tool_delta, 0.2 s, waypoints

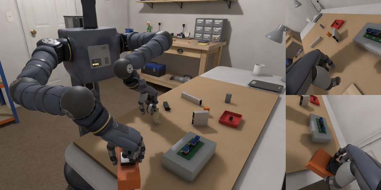R -40 381 402, 0 100 0, 99 0 15, 34, tips 17 14 124, 16 80 125, 6 45 62, -10 43 56, -22 41 51. L 24 386 697, -1 100 3, -84 0 -54, 16, tips 15 -25 125, 15 -68 125, 6 -44 74, -10 -40 66, -21 -39 59. Base. Camera 1282, 0 41 91, 100 -1 0

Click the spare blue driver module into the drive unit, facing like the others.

R500501500500500501485t503534491i504465490m500499501r500500500l500500500 L479583536500499484499t500501500i500500500m501500499l499500500 B500500500
